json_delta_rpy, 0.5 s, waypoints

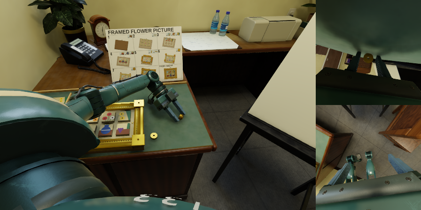R 373 -185 1047, 0 0 -100, 0 -100 0, 110. L 522 254 774, -4 -81 -59, 100 -5 -1, 43. Base. Head 37 43. Camera 95 50 1273, 58 44 -68, 61 -80 0

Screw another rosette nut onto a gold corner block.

{"right": {"position": {"x": 0.0, "y": -0.1, "z": -0.1}}, "left": {"position": {"x": 0.0, "y": 0.1, "z": 0.0}, "rotation": {"roll": -0.2, "pitch": 0.2, "yaw": 0.0}, "grip": 0.00}, "base": {"forward": 0.0, "left": -0.1, "turn_left": 0.0}, "head": {"pan": -0.1, "tilt": 0.0}}
